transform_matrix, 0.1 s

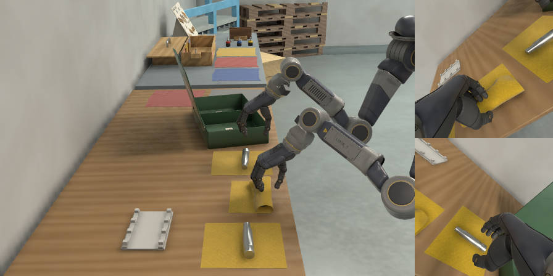R 575 -117 952, -1 0 -100, 100 0 -1, 50, tips 15 14 124, 21 79 126, 4 79 125, -12 80 122, -28 81 109. L 541 113 880, 3 0 -100, -100 2 -3, 28, tips 15 -25 124, 21 -68 125, 4 -68 125, -13 -69 122, -28 -71 109. Base. Camera 621 1350 1542, 7 -92 -38, -100 -6 -4
right matrix: 0.002 1.000 -0.005 0.575 1.000 -0.002 0.002 -0.117 0.002 -0.005 -1.000 0.952; gripper: 0.050; thumb: 0.015 0.014 0.124; index: 0.021 0.079 0.126; middle: 0.004 0.079 0.125; ring: -0.012 0.080 0.122; little: -0.028 0.081 0.109
left matrix: -0.024 -0.999 0.026 0.541 -1.000 0.024 -0.004 0.113 0.003 -0.026 -1.000 0.880; gripper: 0.028; thumb: 0.015 -0.025 0.124; index: 0.021 -0.068 0.125; middle: 0.004 -0.068 0.125; ring: -0.013 -0.069 0.122; little: -0.028 -0.071 0.109
base: 0.000 0.000 0.000

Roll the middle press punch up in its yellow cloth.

right matrix: 0.002 1.000 -0.006 0.575 1.000 -0.002 0.002 -0.116 0.001 -0.006 -1.000 0.952; thumb: 0.015 0.015 0.124; little: -0.027 0.081 0.109
left matrix: -0.024 -0.999 0.023 0.546 -1.000 0.024 -0.004 0.114 0.003 -0.023 -1.000 0.878; gripper: 0.030; index: 0.021 -0.070 0.126; middle: 0.004 -0.070 0.126; little: -0.028 -0.072 0.109
